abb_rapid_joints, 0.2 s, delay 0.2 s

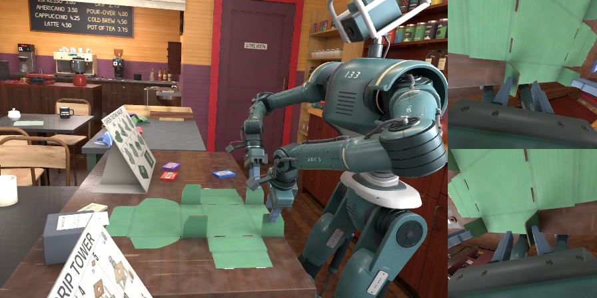R joints 63 49 -91 121 72 -56 70, 341 -77 73, 0 45 -89, 1 -89 -45, 40. L joints 71 59 -101 124 78 -48 64, 336 125 74, 1 -47 -88, 0 -88 47, 40. Torso joints 438. Base. Camera 600 986 462, -13 -96 -24, -99 12 6
T_ROB_R: MoveAbsJ [62.7,49.0,-90.5,121.1,72.0,-56.1,70.4], vmax, fine, tool0;
T_ROB_R: g_MoveTo 39.7;
T_ROB_L: MoveAbsJ [70.7,58.5,-100.7,123.5,77.9,-47.8,63.7], vmax, fine, tool0;
T_ROB_L: g_MoveTo 39.7;
Set_torso [437.7];
Set_base [0.0,0.0,0.0];

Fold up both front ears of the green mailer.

T_ROB_R: MoveAbsJ [61.8,41.4,-92.6,117.3,67.4,-55.4,75.6], vmax, fine, tool0;
T_ROB_R: g_MoveTo 39.6;
T_ROB_L: MoveAbsJ [69.6,50.6,-102.6,120.9,71.7,-46.3,71.6], vmax, fine, tool0;
T_ROB_L: g_MoveTo 39.6;
Set_base [-0.1,0.1,0.0];
